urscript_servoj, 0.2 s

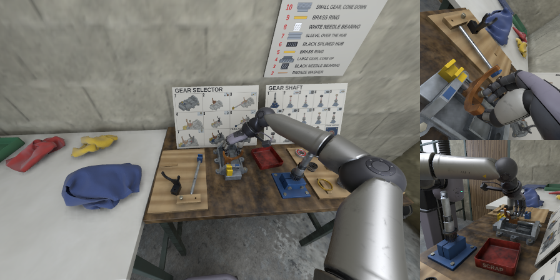R joints 109 47 68 78 -41 -66 -65, 540 -134 75, -1 1 -100, 11 99 1, 21, tips 13 25 104, 18 60 105, 3 57 105, -11 58 102. Torso joints 659. Base. Camera 133 -7 519, 75 -6 -66, -7 -100 0
servoj([1.9020, 0.8167, 1.1786, 1.3567, -0.7240, -1.1516, -1.1341])
rq_move(189)
set_thumb([0.013, 0.025, 0.104])
set_index([0.018, 0.060, 0.105])
set_middle([0.003, 0.057, 0.105])
set_ring([-0.011, 0.058, 0.102])
set_torso([0.659])
set_base([0.000, 0.000, 0.0000])

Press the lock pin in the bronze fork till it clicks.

servoj([2.0025, 0.8187, 1.1696, 1.3982, -0.7361, -1.1631, -1.0085])
rq_move(183)
set_thumb([0.013, 0.021, 0.104])
set_index([0.018, 0.057, 0.105])
set_middle([0.003, 0.058, 0.105])
